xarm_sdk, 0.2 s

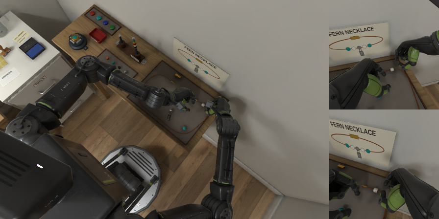R 594 -153 943, -6 48 -88, 100 0 -6, 6, tips 17 32 106, 18 62 108, 6 44 74, -10 40 66, -21 39 60. L 536 -85 952, 7 -51 -85, -99 -11 -1, 15, tips 15 -26 125, 15 -68 125, 7 -43 73, -10 -40 66, -21 -40 59. Base. Camera 244 -186 1795, 23 20 -95, 65 -76 -1
right.set_servo_cartesian([594.4, -152.6, 943.1, -175.8, -28.3, 88.1])
right.set_gripper_position(54)
right.move_thumb(17.5, 31.9, 106.4)
right.move_index(18.3, 62.1, 108.3)
right.move_middle(6.5, 44.0, 73.7)
right.move_ring(-9.9, 40.2, 66.1)
right.move_little(-21.4, 38.8, 59.7)
left.set_servo_cartesian([536.2, -85.3, 952.1, -179.1, -31.3, -83.9])
left.set_gripper_position(134)
left.move_thumb(15.1, -25.7, 124.6)
left.move_index(15.3, -68.3, 125.4)
left.move_middle(6.6, -43.3, 73.4)
left.move_ring(-10.1, -40.2, 66.0)
left.move_little(-21.3, -39.7, 59.2)
base.move(0.0, 0.0, 0.0)

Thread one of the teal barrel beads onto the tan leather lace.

right.set_servo_cartesian([594.6, -152.9, 943.3, -175.8, -28.3, 88.1])
right.set_gripper_position(59)
right.move_thumb(17.5, 31.7, 106.9)
right.move_index(18.3, 62.1, 108.2)
right.move_middle(6.5, 44.0, 73.8)
right.move_ring(-9.9, 40.4, 65.5)
right.move_little(-20.9, 39.0, 59.2)
left.set_servo_cartesian([503.3, -65.2, 951.6, -180.6, -27.3, -78.2])
left.move_thumb(15.0, -25.4, 124.6)
left.move_index(14.9, -68.8, 125.1)
left.move_middle(6.6, -43.5, 73.5)
left.move_ring(-10.1, -40.5, 65.6)
left.move_little(-20.7, -38.6, 59.8)
base.move(0.0, 0.1, 0.0)
